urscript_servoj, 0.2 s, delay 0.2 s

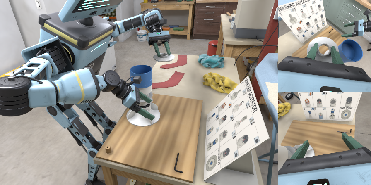R joints 134 71 -117 133 -134 46 61, 509 -253 966, 69 27 -67, 36 -93 0, 110. L joints 129 45 -88 120 -98 46 26, 506 39 1103, 43 -66 -61, -84 -54 -1, 43. Torso joints 409. Camera 698 -890 1443, -29 81 -51, 95 31 -5
servoj([2.3405, 1.2384, -2.0458, 2.3268, -2.3456, 0.8087, 1.0652]) # right
rq_move(0) # right
servoj([2.2548, 0.7844, -1.5395, 2.0976, -1.7090, 0.8048, 0.4613]) # left
rq_move(156) # left
set_torso([0.409])

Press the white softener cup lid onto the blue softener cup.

servoj([2.3433, 1.2395, -2.0450, 2.3271, -2.3408, 0.8098, 1.0600]) # right
servoj([2.2799, 0.7350, -1.5060, 2.3250, -1.8288, 0.8319, 0.7025]) # left
rq_move(185) # left
